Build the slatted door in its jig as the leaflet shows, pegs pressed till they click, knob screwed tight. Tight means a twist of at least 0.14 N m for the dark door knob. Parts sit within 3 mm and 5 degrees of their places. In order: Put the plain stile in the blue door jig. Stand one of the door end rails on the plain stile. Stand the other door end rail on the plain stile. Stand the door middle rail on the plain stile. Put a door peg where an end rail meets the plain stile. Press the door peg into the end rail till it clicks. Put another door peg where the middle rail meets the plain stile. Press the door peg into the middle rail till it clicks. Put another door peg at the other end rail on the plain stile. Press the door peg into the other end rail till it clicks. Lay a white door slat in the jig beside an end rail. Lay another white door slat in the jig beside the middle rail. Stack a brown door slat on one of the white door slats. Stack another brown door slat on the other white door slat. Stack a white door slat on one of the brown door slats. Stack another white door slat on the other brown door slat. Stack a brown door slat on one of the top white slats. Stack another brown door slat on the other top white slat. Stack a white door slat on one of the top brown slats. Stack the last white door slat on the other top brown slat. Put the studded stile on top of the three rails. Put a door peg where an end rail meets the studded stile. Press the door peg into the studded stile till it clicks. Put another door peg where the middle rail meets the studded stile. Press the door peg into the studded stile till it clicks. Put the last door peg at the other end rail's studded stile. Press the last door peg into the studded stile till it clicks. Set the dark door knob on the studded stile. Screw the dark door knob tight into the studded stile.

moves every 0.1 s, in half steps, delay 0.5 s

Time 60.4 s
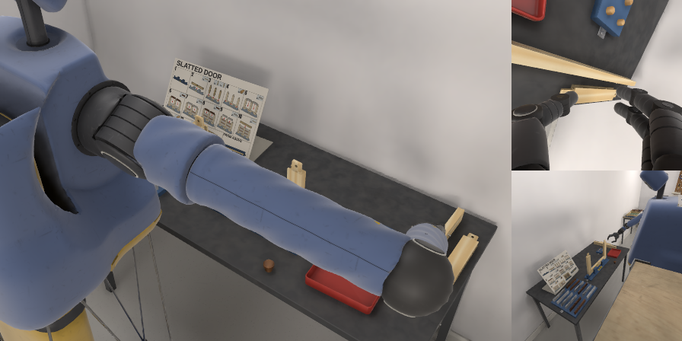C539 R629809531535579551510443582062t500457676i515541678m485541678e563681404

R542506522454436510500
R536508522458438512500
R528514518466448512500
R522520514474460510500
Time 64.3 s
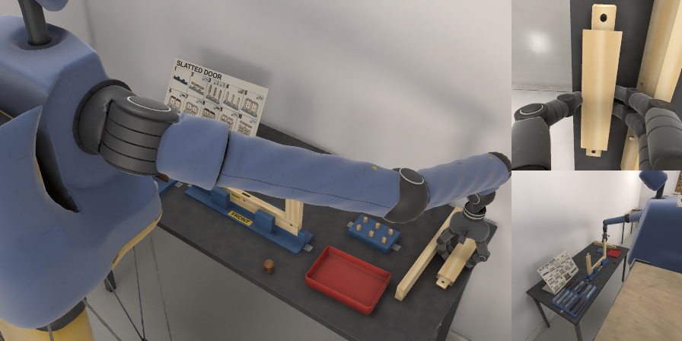C539 R656832547500600499421500561042t500468676i515532677m485532677e577708482

R496470500
R494444500
R482416502504506498500e512464458
R466406506508514496500
R446412510514524492500
R430430516518532492500
R424442518522536492500
R422450520524536492500
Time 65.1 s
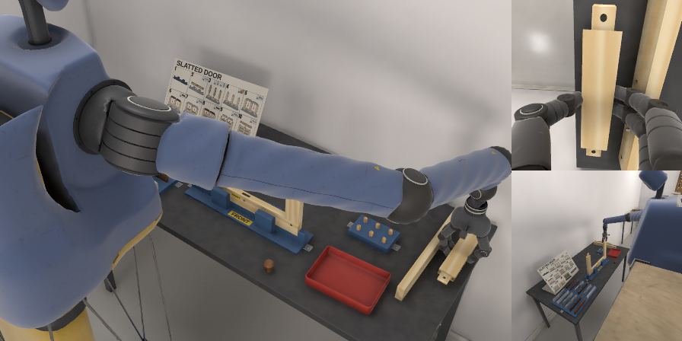C539 R655823547501600500422501562042t500468676i515532677m485532677e578703475

R426462516522532494500
R444474512518524498500
R464484508512514500500
R484490504508506500500
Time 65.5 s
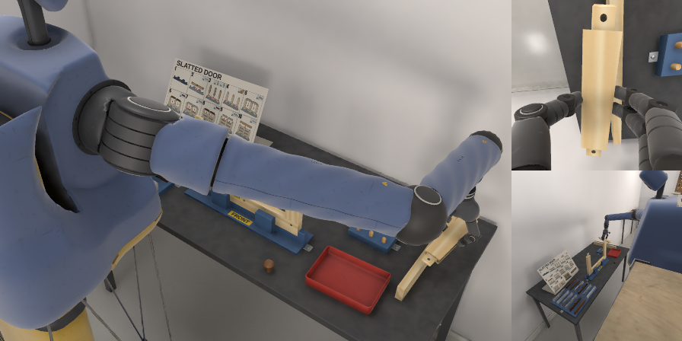C539 R643808550509599510436498577042t500468676i515532677m485532677e578698452

hold
hold
hold
B498500500
